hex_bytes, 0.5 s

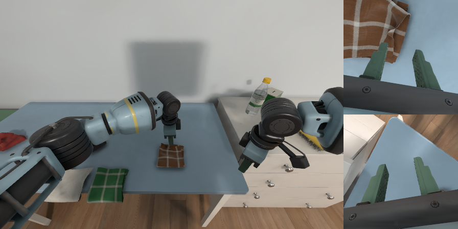R 249 407 228, -1 100 0, -70 -1 -71, 40. L -3 478 394, 5 100 5, -1 -5 100, 40. Base. Head 0 40. Camera 1340, 0 64 77, 100 0 0

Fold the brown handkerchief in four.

800800800800800800A237FE5CC796886897826A3F800800800800800
